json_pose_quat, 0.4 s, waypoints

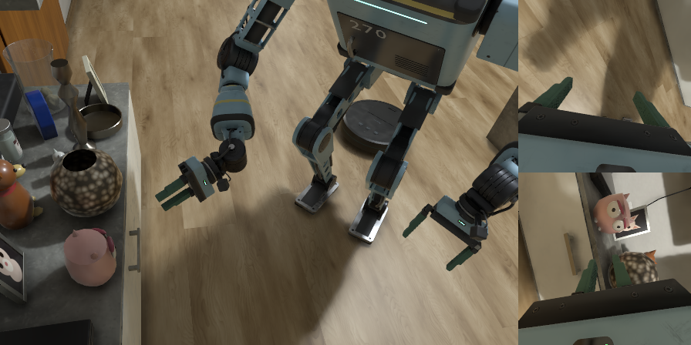R 622 -286 419, 90 -33 -26, 21 -20 96, 28. L 368 299 433, 34 -24 -91, 0 -97 26, 110. Camera 1078 227 1214, -61 -34 -71, -56 83 8
{"right": {"position": [0.622, -0.286, 0.419], "rotation": [0.477, 0.677, 0.417, 0.374], "gripper": 0.028}, "left": {"position": [0.368, 0.299, 0.433], "rotation": [0.127, 0.977, 0.021, 0.171], "gripper": 0.110}}

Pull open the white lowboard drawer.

{"right": {"position": [0.624, -0.287, 0.355]}, "left": {"position": [0.368, 0.298, 0.368], "rotation": [0.128, 0.977, 0.021, 0.171]}}
